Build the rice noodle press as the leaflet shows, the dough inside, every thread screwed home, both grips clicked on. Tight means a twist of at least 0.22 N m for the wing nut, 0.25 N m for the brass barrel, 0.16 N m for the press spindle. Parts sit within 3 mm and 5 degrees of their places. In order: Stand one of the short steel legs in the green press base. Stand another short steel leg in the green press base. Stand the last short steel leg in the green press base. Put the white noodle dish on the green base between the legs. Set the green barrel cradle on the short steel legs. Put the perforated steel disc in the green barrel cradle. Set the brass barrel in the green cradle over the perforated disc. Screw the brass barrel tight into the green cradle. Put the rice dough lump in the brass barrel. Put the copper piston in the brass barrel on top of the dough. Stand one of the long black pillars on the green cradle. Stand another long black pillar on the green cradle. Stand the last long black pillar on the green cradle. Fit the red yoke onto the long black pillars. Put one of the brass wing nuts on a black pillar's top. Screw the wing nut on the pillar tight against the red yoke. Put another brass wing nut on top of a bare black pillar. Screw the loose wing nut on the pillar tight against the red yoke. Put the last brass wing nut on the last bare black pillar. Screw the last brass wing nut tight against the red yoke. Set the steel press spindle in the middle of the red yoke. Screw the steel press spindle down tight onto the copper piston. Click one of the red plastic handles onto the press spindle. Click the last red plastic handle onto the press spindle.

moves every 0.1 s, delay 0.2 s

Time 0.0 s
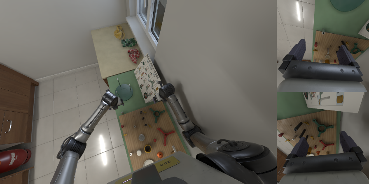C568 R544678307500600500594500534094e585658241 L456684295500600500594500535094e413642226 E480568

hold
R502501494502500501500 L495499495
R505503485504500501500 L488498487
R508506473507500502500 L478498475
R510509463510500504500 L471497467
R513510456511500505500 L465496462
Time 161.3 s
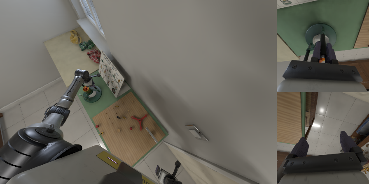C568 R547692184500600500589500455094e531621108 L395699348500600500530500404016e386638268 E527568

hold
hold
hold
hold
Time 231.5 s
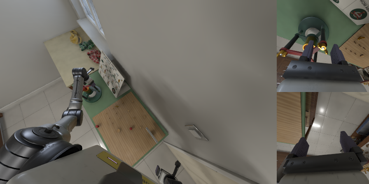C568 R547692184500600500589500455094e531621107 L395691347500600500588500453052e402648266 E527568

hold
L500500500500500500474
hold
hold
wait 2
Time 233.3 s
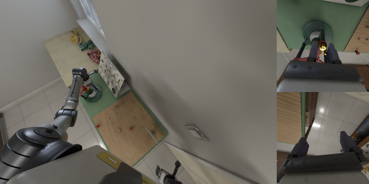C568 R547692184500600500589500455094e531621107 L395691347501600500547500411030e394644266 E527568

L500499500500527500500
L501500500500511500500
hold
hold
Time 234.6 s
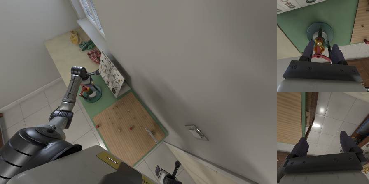C568 R547693184500600500589500455094e531621107 L400683344500600501530501405055e391644262 E527568

L540526469499472500500e540522470
L538531471500472500500
L536533472500473500500
L536534472500473500500
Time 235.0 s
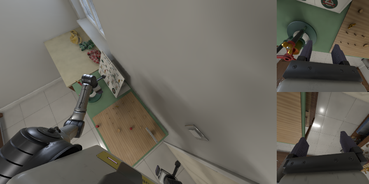C568 R547693184500600500589500455094e531621108 L418691330500600500567501426058e407654249 E527568

L536534473500473500500
L536534473500473500500
L534534474500474500500
L531534477500477500500
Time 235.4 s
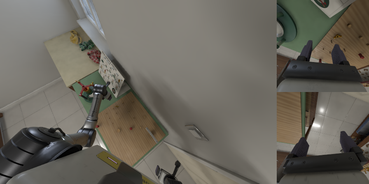C568 R547693184500600500589500455094e531621108 L434705318500600500591500459058e425660237 E527568

L523531483500483500500
L514527489500489500500
L506520495500495500500
L501513499
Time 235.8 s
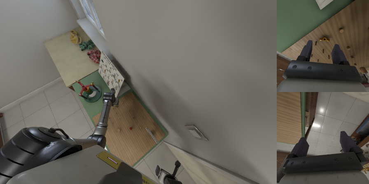C568 R547692183500600500589500455094e531621108 L447720309500600500600500492058e440660228 E527568

L500506501
hold
L500500500
hold
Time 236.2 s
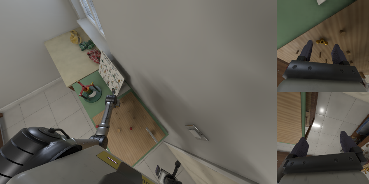C568 R547693184500600500589500455094e531621108 L448726307500600500600500496058e442660228 E527568

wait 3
L499508500500501500500
L499516500500502500500
L499520501
L500519500
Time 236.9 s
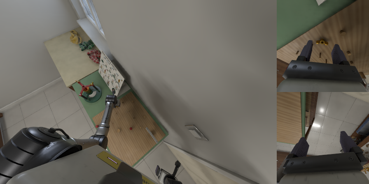C568 R547693184500600500589500455094e531621107 L448728307500600500600500495058e441660229 E527568

L500514500
L500509499
L500505500
hold
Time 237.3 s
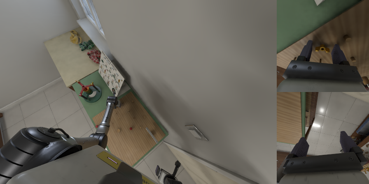C568 R547693184500600500589500455094e531621107 L448735307500600500600500494058e441660231 E527568

hold
L500499500500500500473
hold
L500500500
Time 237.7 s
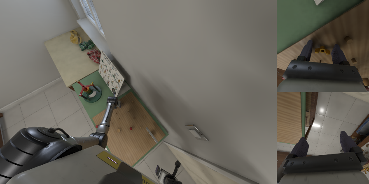C568 R547693184500600500589500455094e531621107 L448737307500600500600500494058e441660232 E527568

hold
hold
hold
hold
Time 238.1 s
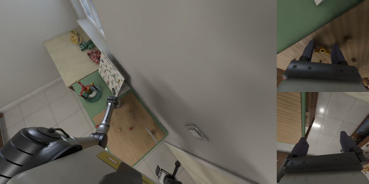C568 R547693184500600500589500455094e531621107 L448736307500600500600500494047e441660232 E527568

hold
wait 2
L500490500
L500478500
L497465500500499500500e503499489
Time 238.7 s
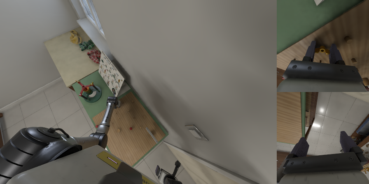C568 R547693184500600500589500455094e531621107 L448736307500600500600500494041e441660232 E527568

L493458501500496500500
L480458504500487500500
L467464507500479500500
L458469509500473500500
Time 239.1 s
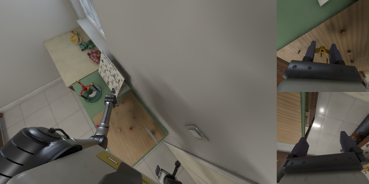C568 R547693184500600500589500455094e531621107 L447723308500600500600500497041e442660227 E527568

L455472509500471500500
L455474509500471501500
L454475509500471501500
L455474510500471500500
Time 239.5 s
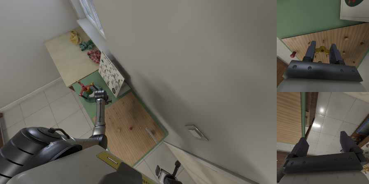C568 R547693184500600500589500455094e531621107 L430709311500600501594499533041e441660229 E527568

L455474510500471500500
L455474509499471501500
L455474509499471501500
L454474509500471500500
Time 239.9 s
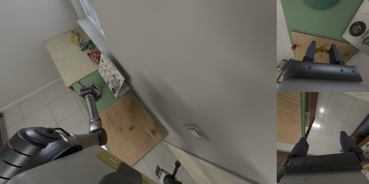C568 R547693184500600500589500455094e531621107 L411697315500600501572499570041e439660238 E527568

L454476509500471500500
L455481509500472501500
L457487509500475501500
L463493507500479501500
